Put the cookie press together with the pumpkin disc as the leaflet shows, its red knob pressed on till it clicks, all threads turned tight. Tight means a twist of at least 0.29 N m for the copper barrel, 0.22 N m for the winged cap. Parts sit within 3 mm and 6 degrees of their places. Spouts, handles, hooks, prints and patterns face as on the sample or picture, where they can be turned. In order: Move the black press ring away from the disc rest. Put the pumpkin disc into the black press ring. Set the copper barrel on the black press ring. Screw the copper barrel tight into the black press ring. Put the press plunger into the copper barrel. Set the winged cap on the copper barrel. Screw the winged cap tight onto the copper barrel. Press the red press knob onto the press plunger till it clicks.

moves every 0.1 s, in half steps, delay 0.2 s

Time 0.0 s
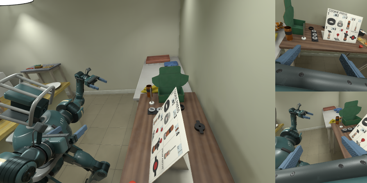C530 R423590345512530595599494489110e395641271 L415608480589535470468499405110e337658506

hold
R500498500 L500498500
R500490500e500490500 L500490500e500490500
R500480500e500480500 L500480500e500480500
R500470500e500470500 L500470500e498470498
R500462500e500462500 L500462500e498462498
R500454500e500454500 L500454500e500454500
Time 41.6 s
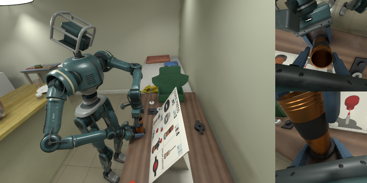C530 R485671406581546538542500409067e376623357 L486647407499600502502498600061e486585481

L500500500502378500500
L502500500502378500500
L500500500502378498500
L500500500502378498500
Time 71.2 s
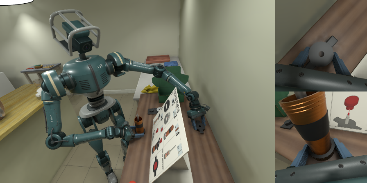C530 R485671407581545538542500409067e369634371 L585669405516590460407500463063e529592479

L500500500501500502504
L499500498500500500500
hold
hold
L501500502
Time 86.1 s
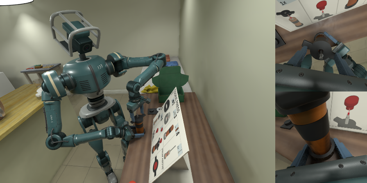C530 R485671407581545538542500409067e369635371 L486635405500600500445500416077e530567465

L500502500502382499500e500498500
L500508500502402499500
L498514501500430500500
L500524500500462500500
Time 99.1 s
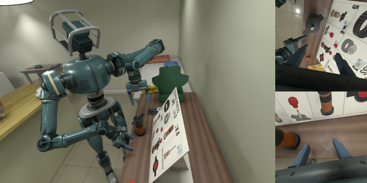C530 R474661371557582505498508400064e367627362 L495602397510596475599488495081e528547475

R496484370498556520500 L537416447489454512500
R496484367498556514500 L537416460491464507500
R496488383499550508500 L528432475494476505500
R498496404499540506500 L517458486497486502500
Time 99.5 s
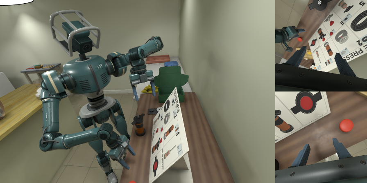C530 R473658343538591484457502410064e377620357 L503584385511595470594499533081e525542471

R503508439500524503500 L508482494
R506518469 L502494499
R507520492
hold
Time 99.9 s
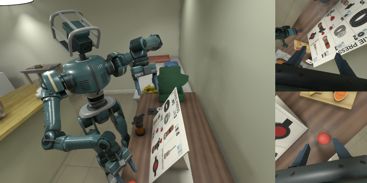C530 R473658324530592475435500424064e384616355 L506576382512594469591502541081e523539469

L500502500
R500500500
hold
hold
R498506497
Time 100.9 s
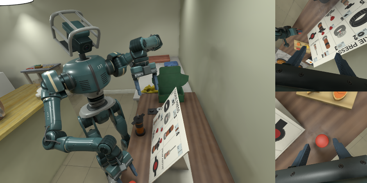C530 R473662323530592475436500423064e384617356 L506576382512594469591502541081e524539469

R508526494
R505516496
R503508498
hold
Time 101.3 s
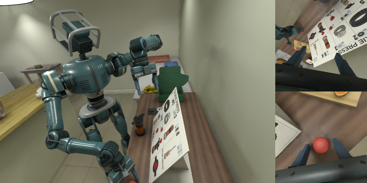C530 R474669321530592475436500423064e386618357 L506576382512594469591502541081e524539469

hold
R500498500500500500464
hold
hold
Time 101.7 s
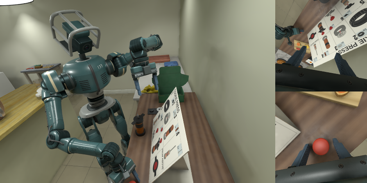C530 R474670321530592475436500423064e387618358 L506576382512594469591502541081e524539469

hold
hold
hold
hold
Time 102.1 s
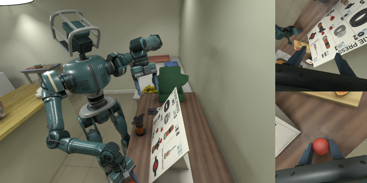C530 R474670321530592475436500423041e387618358 L506576382512594469591502541081e524539469

hold
R500486500
R499472506
R500456526500494500500
R500448551500486503500
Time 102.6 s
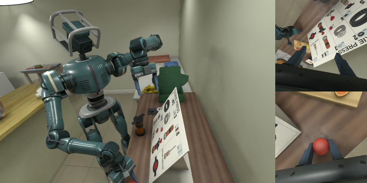C530 R474668321530592475436500423041e387618357 L506576382512594469591502541081e524539469

R499438582500478503500
R499434601500474503500
R493434610501470504500
R493434613502468503500
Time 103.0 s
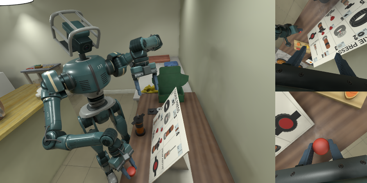C530 R475656334532592478445499416041e384616356 L506576382512594469591502541081e524539469

R490436616501468502500e508500504
R488436617501468502500
R489440618501468502500
R495444619501468502500
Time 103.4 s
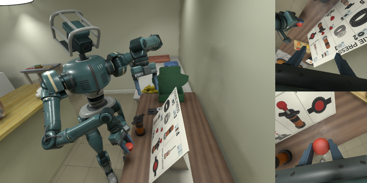C530 R473642358535593486465499406041e384616355 L506576382512594469591502541081e524539469

R503446623502468499500e547474501
R510450625502470499500e556458496
R516456626502472499500e568456505
R520464622502474499500e574470523
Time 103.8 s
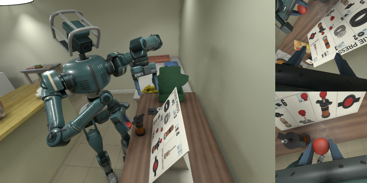C530 R473630383537593494488499401041e391613356 L506576382512594469591502541081e524538469

R521474606503478498500
R518486583502482499500
R511504545502490499500
R505514516
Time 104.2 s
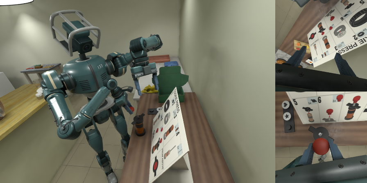C530 R477623409538592502507500400041e408606361 L506576382512594469591502541081e524539469

R501512502
hold
hold
hold
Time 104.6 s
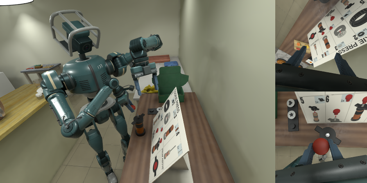C530 R478625411539592503508500400041e408607362 L506576382512594469591502541081e524539469

R505500496
R509500493
R517500486
R523502481
R525502480
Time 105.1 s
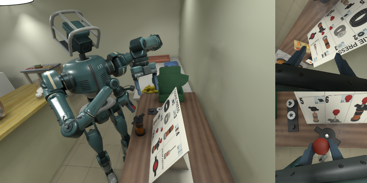C530 R479625410539592504508500400041e408607362 L506576382512594469591502541081e524539469

R523504481
R517506486499500498500
R509508493
hold
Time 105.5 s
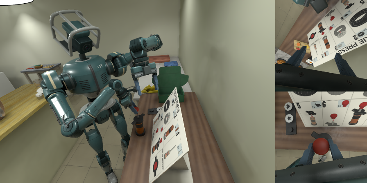C530 R484626406539592504508500400041e409606362 L506576382512594469591502541081e524539469

hold
R500500500
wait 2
R500504500
R500508500
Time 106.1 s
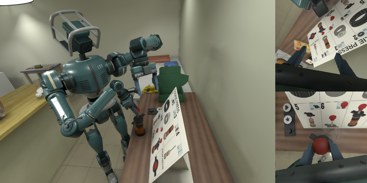C530 R485627405539592503508500400041e409606362 L506576382512594469591502541081e524539469

R500510500
R500510500
R500512500
R500512500
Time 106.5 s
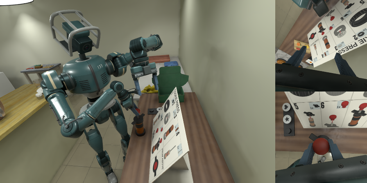C530 R485628405539592503508500400041e408606362 L506576382512594469591502541081e524539469

R500510500
R500508500
R499512498
R499516498
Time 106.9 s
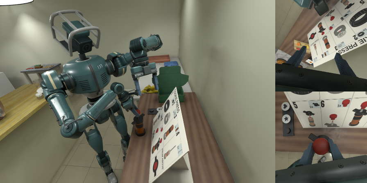C530 R485630405539592503508500400041e408607362 L506576382512594469591502541081e524539469

R499520498
R499524498
R500526497
R500530497
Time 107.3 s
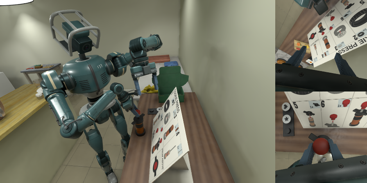C530 R485631406541591503508500400041e407608362 L506576382512594469591502541081e524539469

R500536497
R500540497
R500544497
R500548497
R503502498501500502500
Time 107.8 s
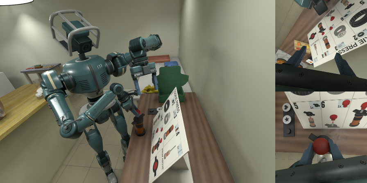C530 R485631406542591504508500400041e407608362 L505576382512594469591502541081e524539469

hold
hold
hold
hold
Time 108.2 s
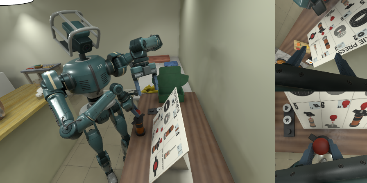C530 R486631405542591504508501400041e407608362 L506577382512594469591502541081e524539469

hold
R500502500498500501524
L500502500
hold
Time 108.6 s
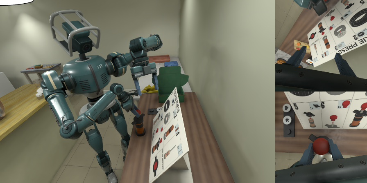C530 R486631405542591504508501400041e407608362 L506576382512594469591502541081e523539469

hold
hold
hold
hold
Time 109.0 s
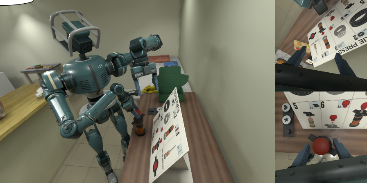C530 R486631405541591503508500400065e407608362 L506576382512594469591502541081e524539469

hold
R498496501
R493484501
R486468498
R478458495
R466460489496496501500
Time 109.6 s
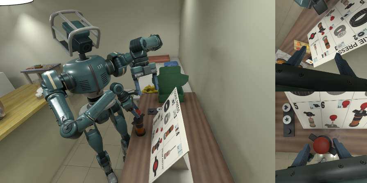C530 R485629405541591503509500400065e407607361 L506576382512594469591502541081e524539469

R442476475490488503500
R421492466485484507500
R413504467486488508500e441474452
R423506474489492509500e448474460
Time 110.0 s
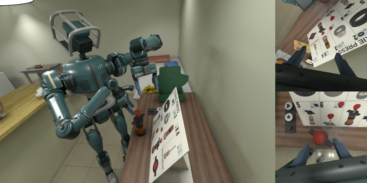C530 R475622402540592501514495401065e401603355 L506577382512594469591502541081e524539469

R446504484492492506500
R471504492494490505500
R489502499
R497502500498498501500
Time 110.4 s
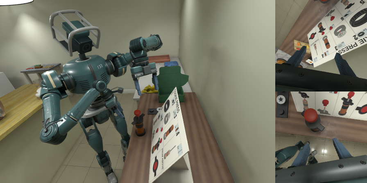C530 R462622397536593497520489403065e393600350 L506576382512594469591502541081e524539469

hold
R500500500
hold
hold
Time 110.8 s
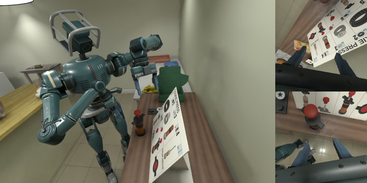C530 R460622397535593497523488404065e393600349 L506577382512594469591502541081e524539469

hold
hold
hold
hold
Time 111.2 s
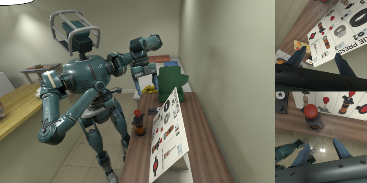C530 R460622397535593497523488404065e393599349 L506577382512594469591502541081e524539469

hold
hold
hold
hold
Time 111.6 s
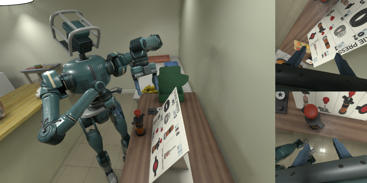C530 R460622397535593497523488404065e393599349 L506577382512594469591502541081e524539469

done
